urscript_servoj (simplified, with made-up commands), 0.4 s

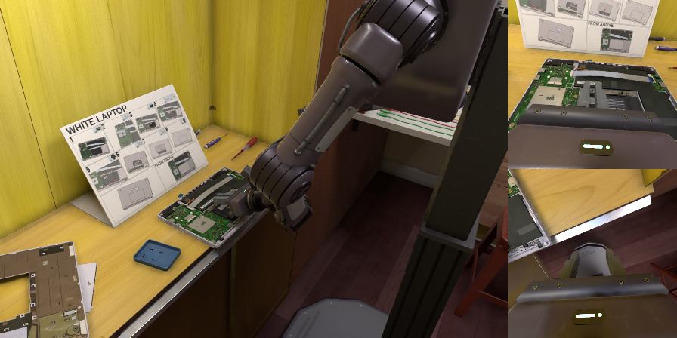R joints -18 25 -24 113 -31 -78 81, 324 -153 845, 16 -5 -99, -32 -95 0, 50. L joints 25 28 -102 71 60 -33 -119, 477 130 806, 91 -2 -40, -3 -100 0, 9. Torso joints 872. Base. Camera -65 881 1501, 42 -73 -54, -85 -52 5
right: servoj([-0.3092, 0.4307, -0.4136, 1.9684, -0.5400, -1.3548, 1.4154])
right: rq_move(138)
left: servoj([0.4290, 0.4830, -1.7882, 1.2378, 1.0523, -0.5751, -2.0854])
left: rq_move(235)
set_torso([0.872])
set_base([0.000, 0.000, 0.0000])

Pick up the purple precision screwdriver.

left: servoj([0.4460, 0.5361, -1.7864, 1.3447, 1.0515, -0.6122, -2.1299])
left: rq_move(233)
set_base([0.000, 0.000, -0.0003])
